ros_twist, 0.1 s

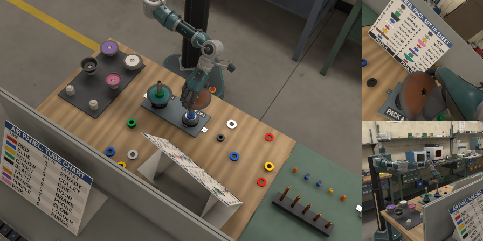R 724 -116 1044, 1 -1 -100, 77 -63 1, 96, tips 15 -18 119, 21 115 118, 4 114 122, -12 111 120, -28 104 102. Base. Camera 1716 -339 2506, -52 8 -85, 10 99 4

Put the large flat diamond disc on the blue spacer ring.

twist: {linear: {x: -0.002, y: 0.004, z: 0.002}, angular: {x: 0.00, y: 0.00, z: 0.00}}
gripper: {position: 0.096}
thumb: {thumb_x: 0.000, thumb_y: 0.000, thumb_z: 0.000}
index: {index_x: 0.000, index_y: 0.000, index_z: 0.000}
middle: {middle_x: 0.000, middle_y: 0.000, middle_z: 0.000}
ring: {ring_x: 0.000, ring_y: 0.000, ring_z: 0.000}
little: {little_x: 0.000, little_y: 0.000, little_z: 0.000}
cmd_vel: {linear: {x: 0.000, y: 0.000}, angular: {z: 0.00}}
